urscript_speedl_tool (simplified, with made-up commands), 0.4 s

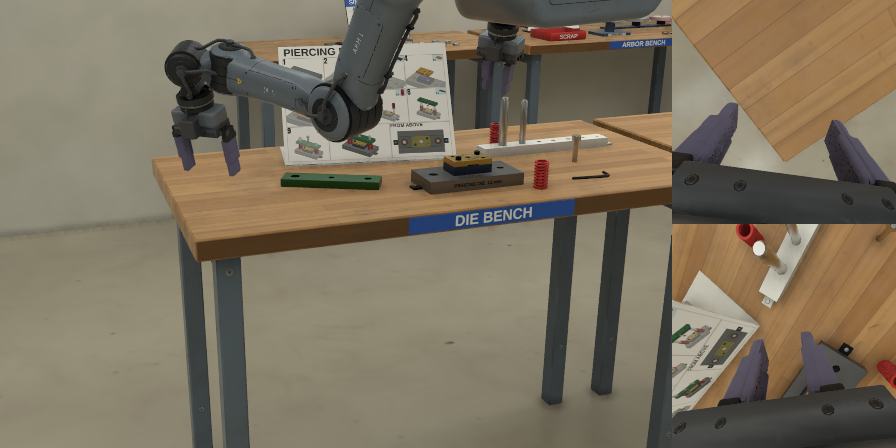R 368 372 2062, -1 96 29, 84 17 -51, 37. L -245 449 1664, 12 97 22, 89 -1 -45, 94. Base. Camera 566, 0 32 95, 100 1 0

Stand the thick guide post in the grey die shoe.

right: speedl(in_tool([0.201, -0.010, 0.051, 0.10, 0.26, -1.27]), a=5)
right: rq_move(155)
left: speedl(in_tool([0.000, 0.000, 0.000, 0.00, 0.00, 0.00]), a=5)
left: rq_move(0)
set_base([0.000, 0.000, 0.000])
